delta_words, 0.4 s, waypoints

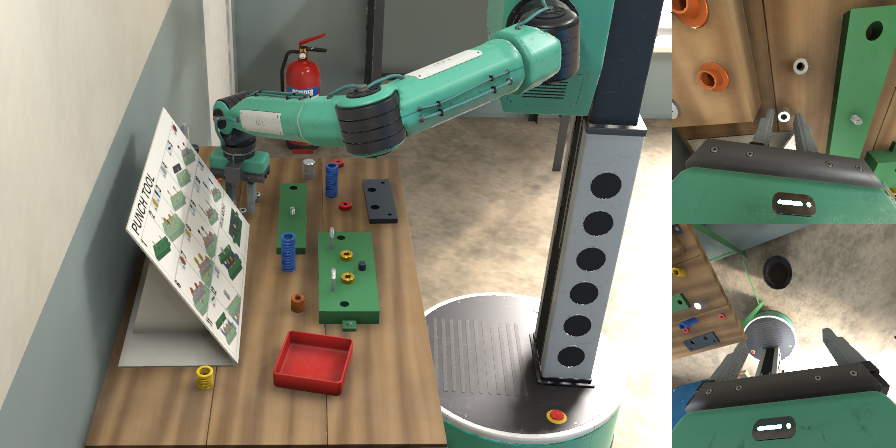R 30 626 2039, 0 100 0, 8 0 100, 110. L -175 935 1545, 1 100 0, 97 -1 -23, 29. Base. Camera 962, 1 53 85, 100 -2 0

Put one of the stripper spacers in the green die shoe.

R right 0 tipaway 0 L down 10 tipaway 0 B500500500
